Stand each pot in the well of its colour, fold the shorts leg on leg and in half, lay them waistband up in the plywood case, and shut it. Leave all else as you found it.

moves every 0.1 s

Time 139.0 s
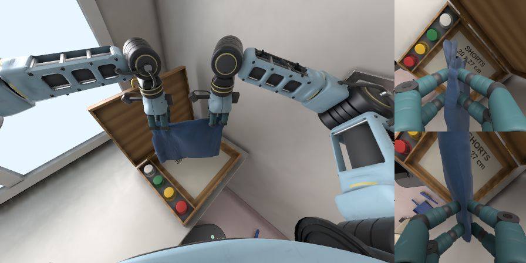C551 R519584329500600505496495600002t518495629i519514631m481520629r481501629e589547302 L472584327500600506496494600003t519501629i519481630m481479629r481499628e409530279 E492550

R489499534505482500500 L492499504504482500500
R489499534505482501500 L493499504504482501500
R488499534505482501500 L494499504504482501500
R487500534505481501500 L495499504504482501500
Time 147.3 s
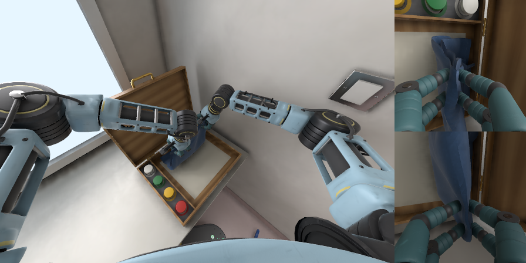C551 R511622362472593526432462563002t519496629i519514631m481520630r481501628e587566302 L479622328473593526432462563003t518501629i519482630m481479629r481499628e428540290 E492550

R510498489 L508498488e508496501
R510498488 L510498487e508497501
R511498487 L510498487e508497501
R510498488 L510498488
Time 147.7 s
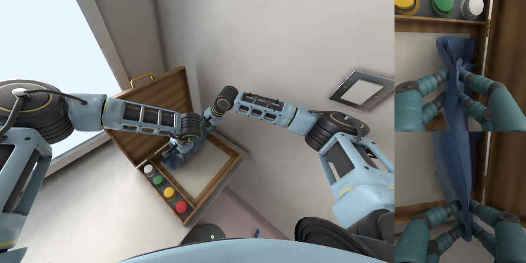C551 R514621359472592526432462563002t519496629i519514631m481520630r481501628e591565300 L482621325473593526432462563003t518501629i519482630m481479629r481499628e430539290 E492550

R509498490 L508498489
R507498492 L506498491
R505499494 L505498493
R503499495 L503498495
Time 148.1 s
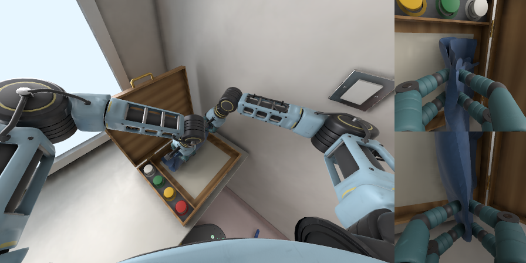C551 R516621357472592526432462563002t519496629i519514631m481520630r481501628e594565298 L484621322472593526432462563003t518501629i519482630m481479629r481499628e432539290 E492550

hold
L500499497
L499499498500500500500
L499499498
hold
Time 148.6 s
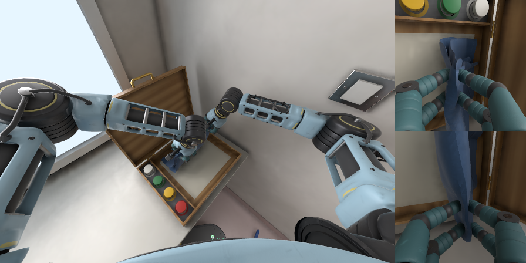C551 R517621356472593526432462563002t519496629i519514631m481520630r481501628e594565298 L485621322472593526432462563003t518501629i519482630m481479629r481499628e432539290 E492550

hold
R501501498 L500501497
R501503497 L501504497
R503508496 L502508495
R504511495 L504512494
R506516493e503504497 L505516492
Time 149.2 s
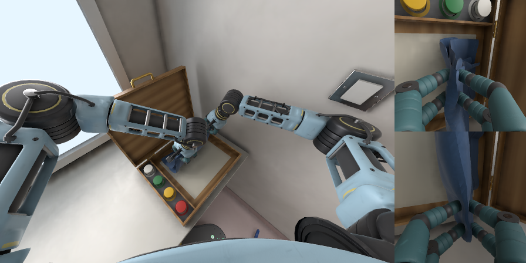C551 R517623355472593526432462563002t519496629i519514631m481520630r481501628e595566297 L485623321472593525432462563003t518501629i519482630m481479629r481499628e433540291 E492550

R506519492e505503496 L506520491
R507522491 L507522490
R508523490 L507523489
R509523489 L508523489
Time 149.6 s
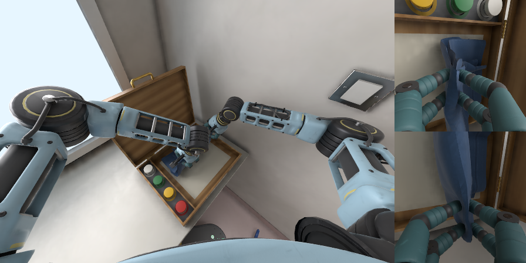C551 R519629353472593526432462563002t519496629i519514631m481520630r481501628e597567296 L488630319472593525432462563003t518501629i519482630m481479629r481499628e436544291 E492550

R510523489 L508522489
R510522488 L509522488
R511521489 L510521487
R512521488 L511521487
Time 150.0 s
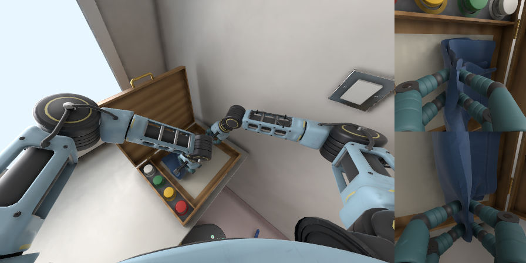C551 R522636350472592526432462563002t519496629i519514631m481520630r481501628e599569293 L490636316472593526432462563003t518501629i519482630m481479629r481499628e440548292 E492550

R512520487 L512520486
R513520487 L512520486
R513520487 L513520486
R513519487 L512520486
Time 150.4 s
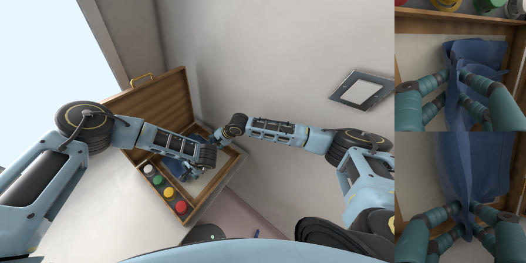C551 R526642347472592526432462563002t519496629i519514631m481520630r481501628e602571290 L494642312472593526432462563003t518501629i519482630m481479629r481499628e444553292 E492550

R513519487 L512519486
R513519487 L512519486
R514520486 L513519486
R514519487 L513519485e511525496
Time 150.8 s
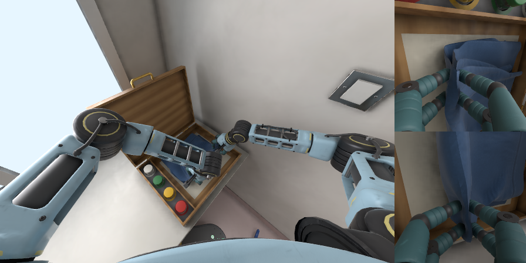C551 R530649343472592526432462563002t519496629i519514631m481520630r481501628e605572287 L498649308472593525432462563003t518501629i519482630m481479629r481499628e449557292 E492550

R514519486 L513519486e507529495
R512517488 L512517486e505530494
R511515489 L510515488e505526494
R508511491 L508511489e504522494
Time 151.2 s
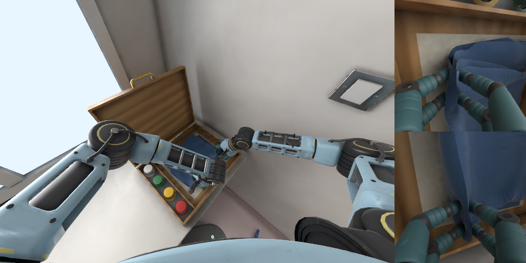C551 R534654340472592526432462563002t519496629i519514631m481520630r481501628e607573285 L502654305472593525432462563003t518501629i519482630m481479629r481499628e451565290 E492550

R507508493 L506509492e502517495
R504505495 Le501511497
hold
L500501497
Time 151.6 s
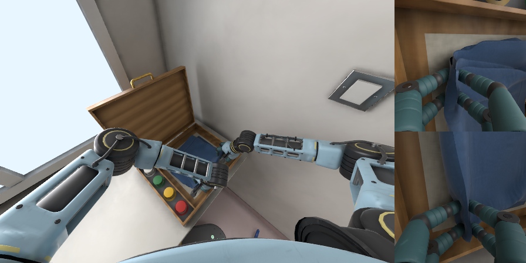C551 R536657338472592526432462563002t519496629i519514631m481520630r481501628e608574283 L504657303472593526432462563003t518501629i519482630m481479629r481499628e452570289 E492550

hold
hold
R500500499499499499500t500516491i500468481m500473487r500524482 L500500497499500499500t501484490i500530485m500526489r500477483
R500500499498499498500t500504497i500482491m500483494r500507493 L501501497498500498500t501497496i500518493m500517495r500493494
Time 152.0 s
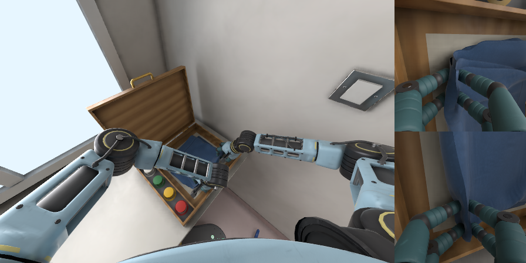C551 R536657338472593525432463563002t519496629i519514631m481520630r481501628e608574283 L504657303473593525432463563003t518501629i519482630m481479629r481499628e452570289 E492550

R500501499498499497500t500490501i500499498m500495500r500487501 L501501496497500498500t501513502i500504500m500506501r500513502
R500501498497499497500t500485502i500506500m500501501r500480502 L501501496497500497500t501518502i500498501m500501502r500520503
R502501497496499495500t500486502i500508501m500503502r500481502 L502501495495500495500t501517502i500496502r500520502
R504499495494500493500t500490502r500485502 L504500495494500493500m500498501r500516501
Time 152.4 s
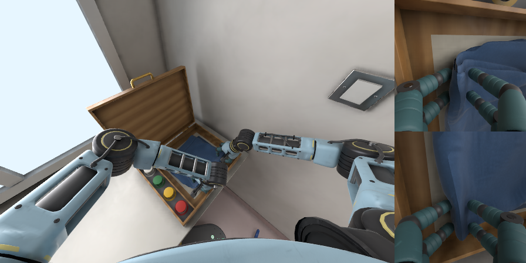C551 R537657337476594522430467563022t519480631i519519631m481519631r481481631e607574285 L505657302476595522430468564023t519520631i519481631m481480631r481519631e450570289 E492550

R505498494492500491500t500497501i500503501r500495501 L505499494492500492500t500503500r500505500
R505498493492500490500t500501500r500501500 L506498494492500491500t500499500i500499500r500499500
R505498493491500490500i500499500m500498500 L505498493491500490500
R505497493492500490500t500505498i500493498m500492498r500507498 L506497494492500490500
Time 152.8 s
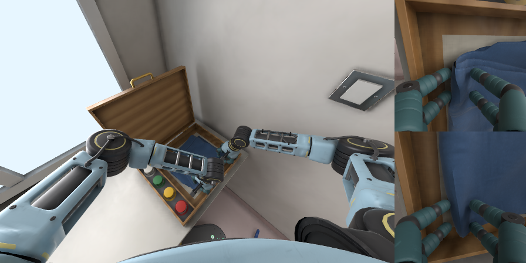C551 R539657335485598513427480565024t519479631i519520631m481520631r481480631e605574287 L507657300485598513428480566024t519521631i519480631m481480631r481521631e447571289 E492550

R505492494493500492500i500492498r500507498 L505492495493500492500
R504486495494500494500t500503499i500495499m500495498r500504499 L504487495495500494500
R503482495495500495500t500498501i500504501m500505501r500497501 L503482496496500495500
R503480496496500496500e499490505 L502480496497500496500
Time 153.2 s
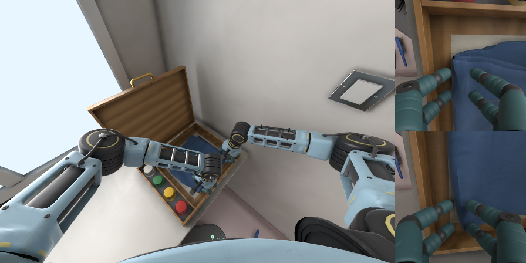C551 R540653334492599507426489566018t519482630i519516630m481517630r481483630e604572289 L509653299492599507427489567024t519521631i519480631m481480631r481520631e443571289 E492550

R502480497i500505501m500505501r500496501 L501479497497500497500
R501481498 L500478497
R499478499500496499500 L498474498499503499500
R498473500500492499500 L495468498500508500500
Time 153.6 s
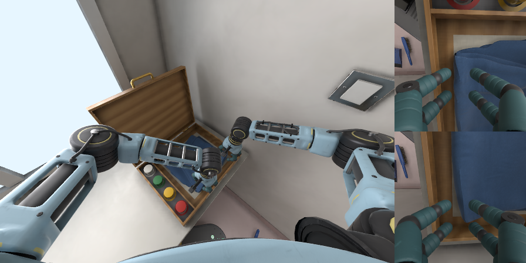C551 R541647334494600506425491565023t519480631i519519631m481520631r481480631e604569289 L509647298494600506427492568024t519521631i519480631m481480631r481520631e440568290 E492550

R494466502501486499500 L486462496499514501500
R489461503501481499500 L476458493499519501500
R483459506502478498500 L465459491498522502500
R478460508501476498500 L457463488498524502500
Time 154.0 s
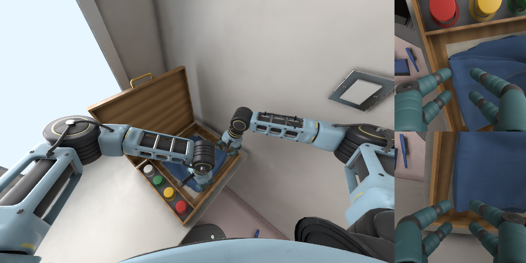C551 R538636335494600506414492550023t519480631i519519631m481520631r481480631e604566290 L502634297494600506442492581024t519521631i519480631m481480631r481520631e433560291 E492550

R474462510501475498500 L452466487498525502500
R472464511501476498500 L451469487498525502500
R473468511502478499500 L455471487498523502500
R476472510502481499500 L461475488498520502500
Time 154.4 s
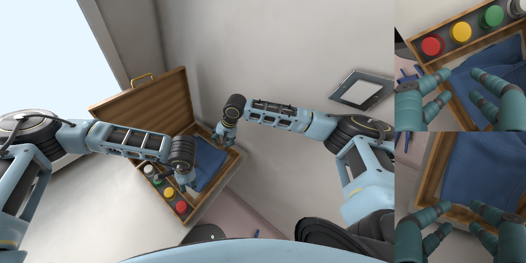C551 R530625339494600506404493526023t519480631i519519631m481520631r481480631e599563296 L488625293494600506464493593024t519521631i519480631m481480631r481520631e419553288 E492550

R481478507501484499500e485489512 L469480490499515502500
R486483505501488499500e487491510 L476486493499511501500
R491489503 L485491496499507501500
R495494501500496500500
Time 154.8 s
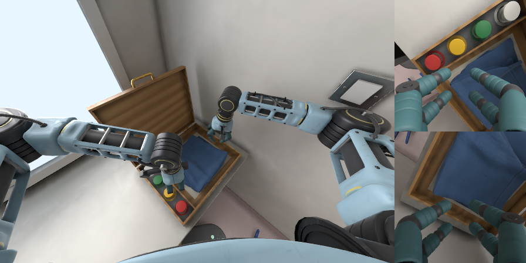C551 R526621340494600506401493515023t519480631i519519631m481520631r481480631e595560299 L482621291494600506475493597024t519521631i519480631m481480631r481520631e410549284 E492550

L497498498
hold
hold
hold
R500498499 L499498499
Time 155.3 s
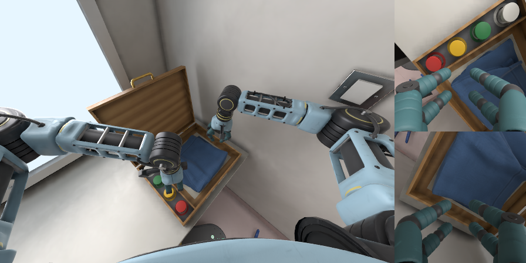C551 R525620341494600505401493513023t519480631i519519631m481520631r481480631e594560299 L481620291493600505477494597024t519521631i519480631m481480631r481520631e410549284 E492550

R500494499e499495500 L499494499e500492500
R500488499e499488500 L500488499e500485500
R500480499e499480500 L500480499e500478500
R500473498e499473501 L500473499e500472500
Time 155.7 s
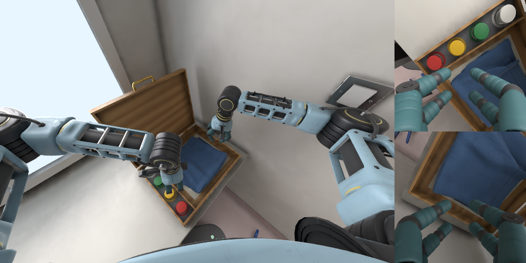C551 R526621341494600505401493513023t519480631i519519631m481520631r481480631e595561299 L481620291493600505477494597024t519521631i519480631m481480631r481520631e410549284 E492550

R500466498e500471501 L500466499e498469500
R500466499e500471501 L500466499e498469500
R500469499e499473501 L500470499e499473500
R499471499e499474501 L500472499e499474500
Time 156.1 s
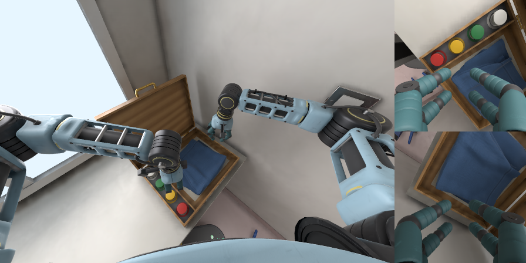C551 R526618341494600505401493513023t519480631i519519631m481520631r481480631e595559299 L481618291494600505477493597024t519521631i519480631m481480631r481520631e410547284 E492550

R499474499e499476501 L499475499e499476500
R499476499e499477501 L499476499e499477500
R500478499e499478500 L499478498e499478500
R500474499e499475500 L500474498e500475500
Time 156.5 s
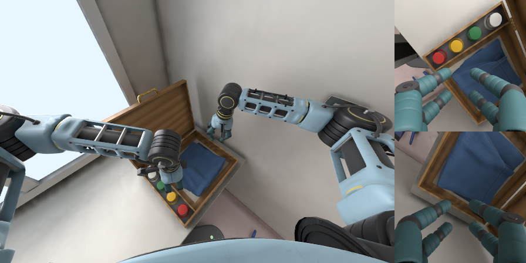C551 R525618341494600505401493513023t519480631i519519631m481520631r481480631e595559299 L481618291493600505477494597024t519521631i519480631m481480631r481520631e410547283 E492550

R500472499e499472500 L500472499e500472500
R500468499e499469500 L500469499e500469500
R500469498e499469501 L500469499e499469500
R500471498e499472501 L500471498e500472500
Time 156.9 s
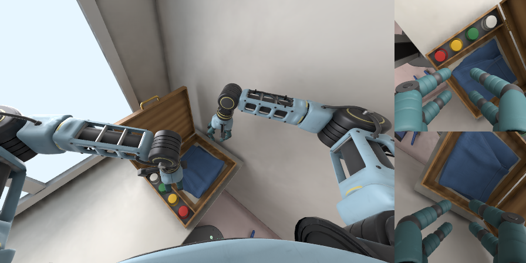C551 R526618341494600505401493513023t519480631i519519631m481520631r481480631e595561299 L481618291493600505477494597024t519521631i519480631m481480631r481520631e410549283 E492550

R500474498e499475501 L500474498e500475500
R499477499e498477501 L500477499e499478500
R499475499e498476501 L500476499e499476500
R499475499e498476500 L499475499e499475500
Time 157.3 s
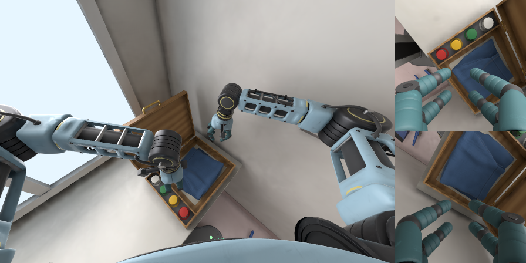C551 R525618341494600505401493513023t519480631i519519631m481520631r481480631e595560299 L481618291494600505477494597024t519521631i519480631m481480631r481520631e410548283 E492550

R500474499e499474500 L499474499e500473500
R500477499e499474500 L499477499e500474500
R500482499e499479500 L500483499e500480500
hold
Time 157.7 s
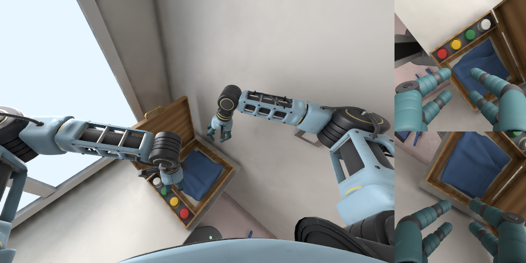C551 R526620341494600505401493513023t519480631i519519631m481520631r481480631e595560299 L481620291493600505477494597024t519521631i519480631m481480631r481520631e410548284 E492550

hold
hold
hold
R495497500501501502500t500493500i500507500m500506500r500494500 L495501497500502500500
R489495501502503503500 L490503495500503500500
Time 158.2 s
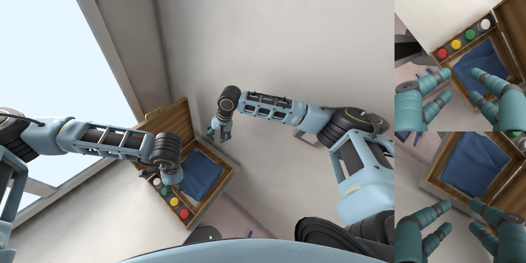C551 R525620341494600505401493513026t519479631i519521631m481521631r481479631e595560299 L481621291494600505477494597024t519521631i519480631m481480631r481520631e410549283 E492550

R480492504503505506500t500495500 L483508493500506499500
R473489507504507508500i500502500 L476511491500508499500
R464486510505509511500 L468516490499511499500
R457484512505511514500 L462519488499512499500
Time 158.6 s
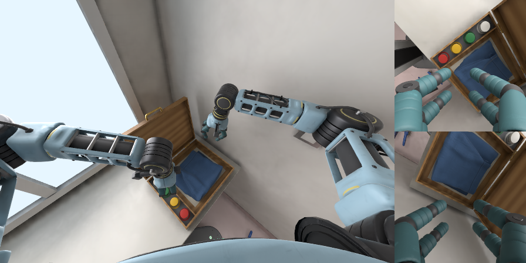C551 R518618343487599509403485519036t519474631i519526631m481526631r481474631e592561300 L474624289495600505484494599024t519521631i519480631m481480631r481520631e403550280 E492550

R453483513506512515500 L459521487499514500500
R451482514506513516500 L457522486499514500500
R450482514507513517500 L457523486498515500500
R450482514507513517500e477502509 L457523486498515499500
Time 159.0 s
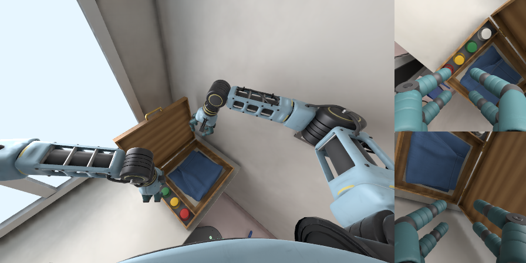C551 R506613347475595517409471529036t519474631i519526631m481526631r481474631e586562303 L463630286496600505497495600024t519521631i519480631m481480631r481520631e393552270 E492550

R450482514507513517500e477501508 L457523486498515499500e468502460
R450482514507513517500 L457522486499515499500
R450482514507512517500 L457522486499514500500
R450482514508512517500 L457522486499514500500e475510450
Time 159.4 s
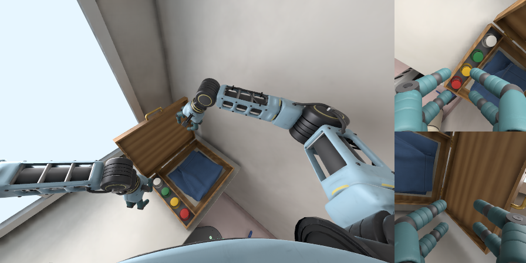C551 R488607353461587528422452539036t519474631i519526631m481526631r481474631e579563305 L449638282498600503515497599024t519521631i519480631m481480631r481520631e383553256 E492550

R450482514508513517500 L457522486499514500500e479511449
R450482514507513517500 L457523486499515500500e482513447
R450482514507513517500 L456523486499515500500
R451483514507512516500 L457523486499515500500
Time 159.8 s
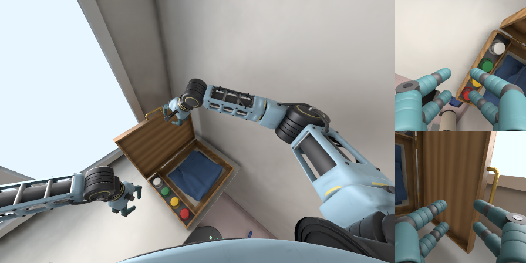C551 R474602357452579539435438544036t519474631i519526631m481526631r481474631e570564307 L437644278499600502528498596024t519521631i519480631m481480631r481520631e377556240 E492550

R456484513506510512500 L461520487499513500500
R462486512504506508500 L467517488499512500500
R470488509 L474513491499509500500
R478490507 L481510493499507500500
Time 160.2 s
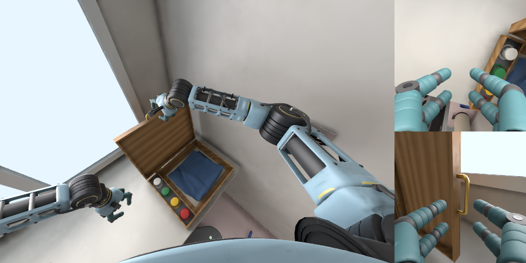C551 R459598362447570548447429547036t519474631i519526631m481526631r481474631e560565308 L424651274500600501542499591024t519521631i519480631m481480631r481520631e376557229 E492550

R487493504 L488506496
hold
hold
hold
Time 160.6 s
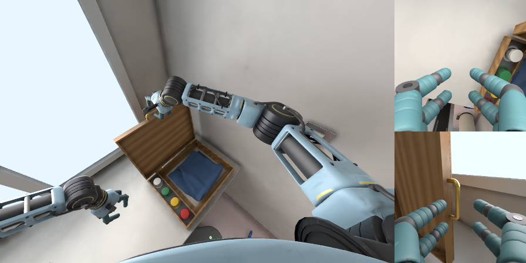C551 R456596363447570548448428546036t519474631i519526631m481526631r481474631e556564308 L421653273500600500546500589024t519521631i519480631m481480631r481520631e376557227 E492550

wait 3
L502500499
R503500499
hold
L502499499
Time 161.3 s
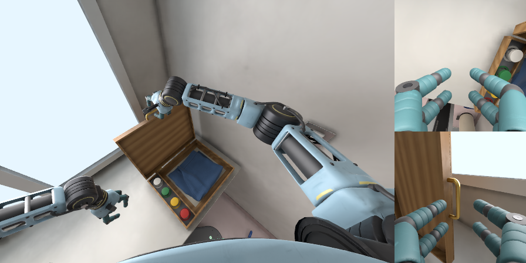C551 R456596364447570548448428546036t519474631i519526631m481526631r481474631e556564308 L421653273500600500545500589024t519521631i519480631m481480631r481520631e376557227 E492550

R502499498
hold
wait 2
R500500500t500505500i500495500m500495500r500505500
R499502502
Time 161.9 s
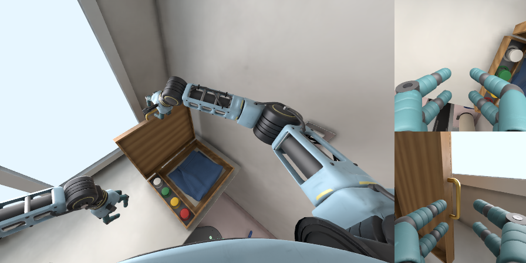C551 R456596363447570548448428546035t519474631i519526631m481526631r481474631e556564308 L421653273500600500545500589024t519521631i519480631m481480631r481520631e375557227 E492550

R497505503499500499500t500505500m500495500
R496507505498501498500t500501500i500499500m500499500r500501500
R494510506t500505499i500492498m500492498r500508498
R493511508498501498500t500502500i500498500m500498500r500502500
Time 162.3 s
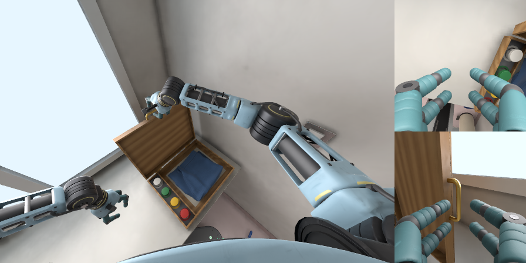C551 R454598365448571547447430548024t519480631i519520631m481520631r481480631e553564307 L421653273500600500545500589024t519521631i519480631m481480631r481520631e375557227 E492550

R492513509497500497500t500504499i500493498m500493498r500506498
R492514509t500499501i500501501m500501501r500498501
R491514508498500498500r500498501
R491514508
